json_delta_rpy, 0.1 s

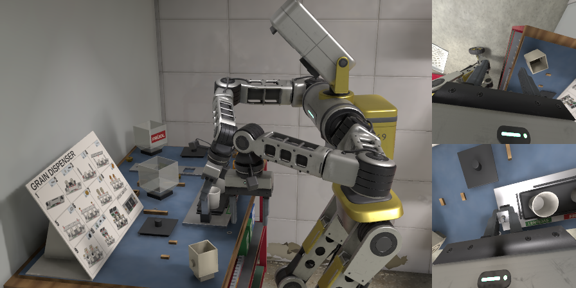R 442 43 893, 33 -9 -94, -26 -96 0, 19. L 343 370 977, 0 0 -100, 96 -27 0, 66. Base. Camera 484 1582 1628, -5 -94 -35, -100 6 -3

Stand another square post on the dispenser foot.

{"right": {"position": {"x": 0.0, "y": 0.1, "z": 0.4}, "grip": 0.30}}
